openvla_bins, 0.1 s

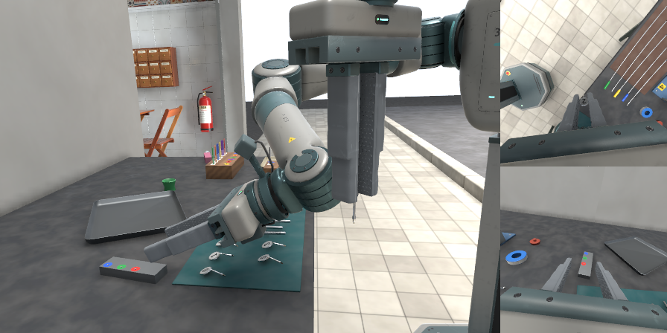R -134 120 582, -86 40 31, 22 -25 94, 60. L 104 19 367, 5 97 24, -81 18 -56, 20. Camera 322, -4 -97 -24

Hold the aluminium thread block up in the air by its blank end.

124 132 131 128 131 129 119 128 128 128 128 128 128 1
